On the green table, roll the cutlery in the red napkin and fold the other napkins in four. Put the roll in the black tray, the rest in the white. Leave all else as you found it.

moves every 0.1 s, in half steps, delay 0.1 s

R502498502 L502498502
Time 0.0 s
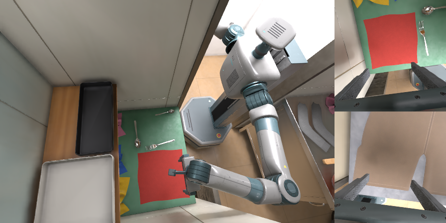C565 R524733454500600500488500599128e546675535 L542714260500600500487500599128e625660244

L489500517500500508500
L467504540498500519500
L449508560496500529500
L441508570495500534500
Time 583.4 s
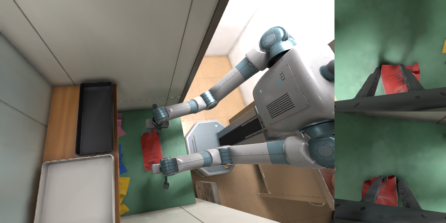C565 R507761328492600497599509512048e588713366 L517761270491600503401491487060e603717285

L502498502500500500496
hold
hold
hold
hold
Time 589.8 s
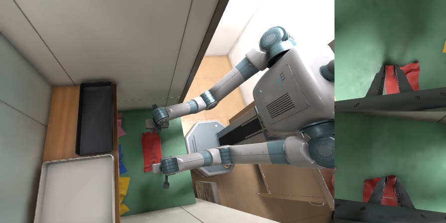C565 R507762328492600497599508512028e588713366 L517762271490600503401491487026e604717285

R502500502500500500497 L502498502500500500496
hold
hold
hold
hold
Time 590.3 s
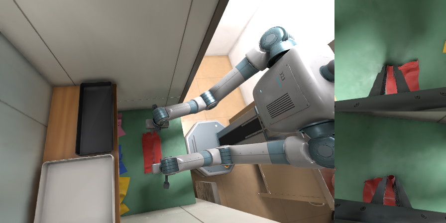C565 R507762328492600497599508512022e588713366 L517762271491600503401491487023e604717285

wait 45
R502498502500500502495 L502500500500500500495
R503500504
L502500500
R502500502500500500495
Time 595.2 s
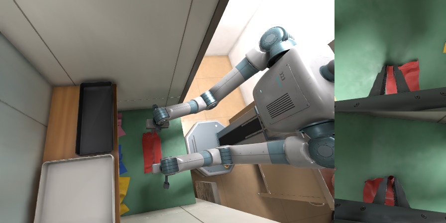C565 R508762329491600497599509512017e589713366 L517762271491600503401491487023e604717285

R502498502 L502498500500500500495
R502498502500500500496
L502498500500500500496
R502498500500500500497
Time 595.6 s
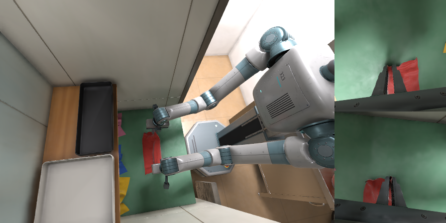C565 R508762329491600497599509512008e589713366 L517762271491600503401491487012e604717285

L500498502500500500497
hold
L500500502
R502500502498500500497
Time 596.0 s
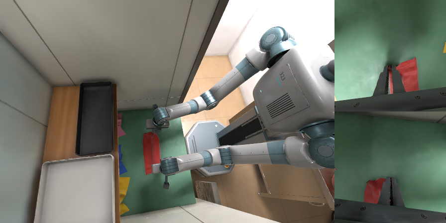C565 R508762329492600497599509512003e589713366 L517762271491600503401491487010e604717285

L502500502500500500497
hold
R500500500500500500505
hold
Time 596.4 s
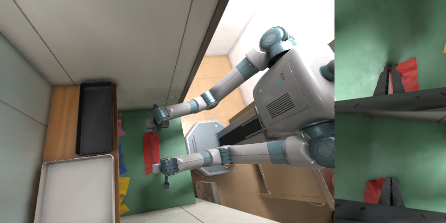C565 R508762329491600496599509512003e589714366 L517762271491600503401491487010e604717285

hold
L502498502500500500507
L502496500
R502498502 L501496496
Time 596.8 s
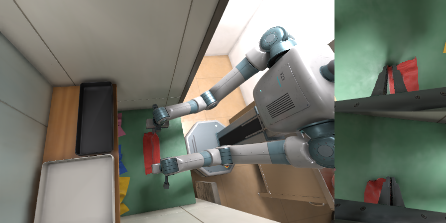C565 R508762329491600496599509512003e589713366 L517762271491600503401491487017e604717285

L502496491
L502496489
L502496489
hold
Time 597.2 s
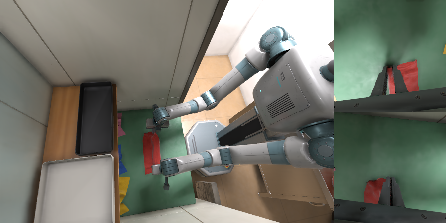C565 R508762329491600496599509512003e589714366 L517762269491600503401491487017e604717285

L502498498
hold
L502500500500500500496
hold
L502500500500500500497
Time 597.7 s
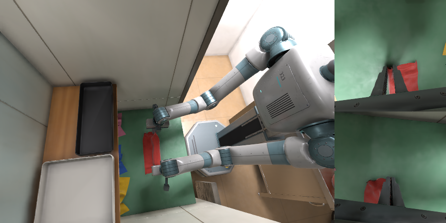C565 R508762329491600496599509512003e589714366 L517762269491600503401491487014e604717284

hold
L500498502500500500497
hold
hold
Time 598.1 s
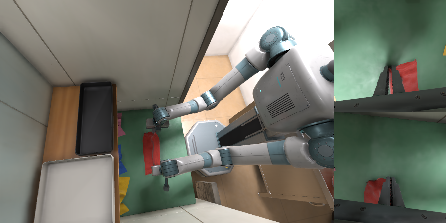C565 R508762329491600496599509512003e589714366 L517762268491600503401491487010e604717284

hold
L502498502500500500497
hold
L502500500500500500497
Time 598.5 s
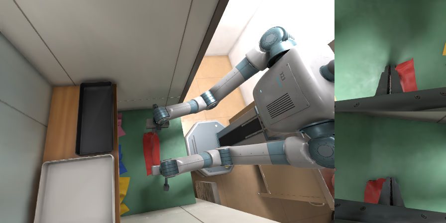C565 R508762329491600496599509512003e589713366 L517761269491600503401491487004e603717284

hold
hold
hold
hold
L502500502500500500506
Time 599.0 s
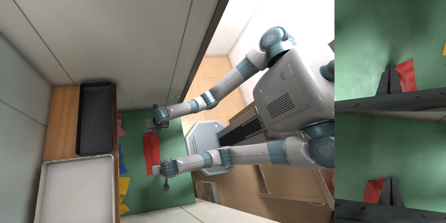C565 R508762329491600496599509512003e589713366 L517762269491600503401491487003e603717284

hold
hold
hold
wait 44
R500492500500500510500 L502494500499500513500
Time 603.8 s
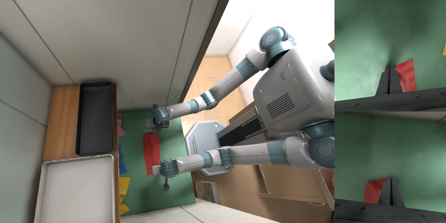C565 R508762329491600496599509512003e589713366 L517762269491600503401491487003e604717284

R500486500499500523500 L500486500497500523500
R502480502496500531500e546530525 L500480500494500532500e559526506
R502476502497500533500 L500476500493500534500
R500474502497500533500 L500476498495500534500
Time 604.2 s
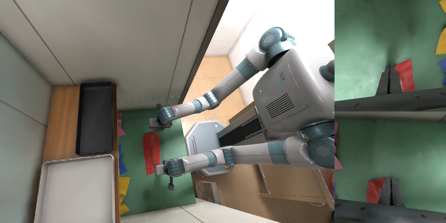C565 R507760329478597496597522512003e594717368 L517759268477597501403478487003e610720285

R500474500495500536500 L498474498495498536500
R500474500495500536500 L496474499495498536500
R500472500495500536500 L496472501495498536500
R500470500495500534500 L496470501495500534500
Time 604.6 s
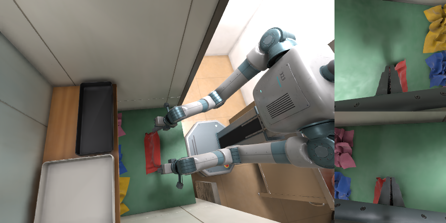C565 R507755329458590493590543511003e604722373 L516755268457590498411457487003e622724287

R500470502496500531500 L496468501496500531500
R502470502496500529500 L496468499496500529500
R502470500497500525500e534512524 L496470499498498527500
R502478500497502517500e520506518 L498478500498498519500
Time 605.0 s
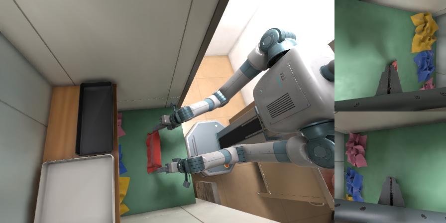C565 R507750329441580491580559510003e613725377 L515750268440580496421440488003e632726289

Re508502511
R500496502498500502500
hold
hold
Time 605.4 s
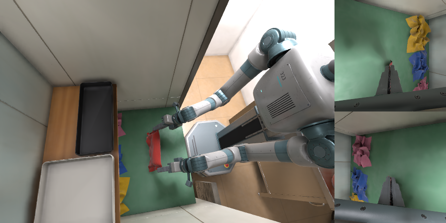C565 R507748329437577491576564509003e616726379 L515748268436576495424436488003e636727290

hold
hold
hold
L502498500
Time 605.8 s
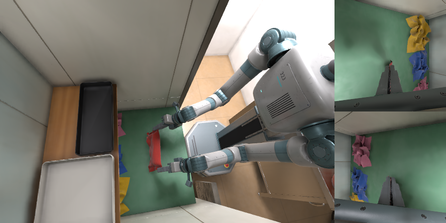C565 R507748329437577491576564509003e616726380 L515748268436576495424436488003e636727290

hold
hold
L502498500
hold
